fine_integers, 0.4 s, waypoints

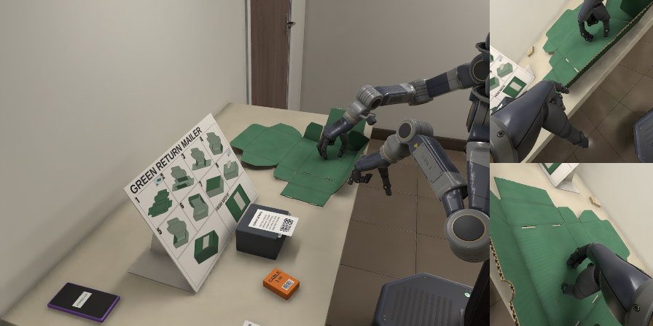R 505 -17 17, 0 0 -100, 83 55 0, 38, tips 14 21 125, 24 74 125, 6 74 125, -10 40 66, -22 39 60. L 336 195 58, -8 1 -100, -98 17 8, 72, tips 15 12 123, 15 -105 123, 6 -44 74, -10 -41 66, -22 -39 59. Base. Camera 202 1236 742, 40 -76 -51, -89 -46 -2
50488,-1699,1747,-14809,-27673,6,3816,1436,2081,12451,2387,7387,12537,609,7407,12516,-998,4009,6645,-2154,3929,6007,33558,19461,5835,19851,-23679,-902,7180,1529,1223,12301,1494,-10544,12338,601,-4370,7396,-970,-4069,6573,-2152,-3916,5947,0,0,0

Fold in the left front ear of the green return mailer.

50444,-1752,64,-14846,-27680,17,4589,1636,1575,12554,2387,7787,12637,613,7563,12568,-1002,4010,6654,-2135,3930,6016,36683,19946,1835,19860,-23643,-998,7188,1537,1229,12302,1498,-10549,12336,602,-4371,7406,-970,-4069,6579,-2134,-3917,5957,0,-10,-10
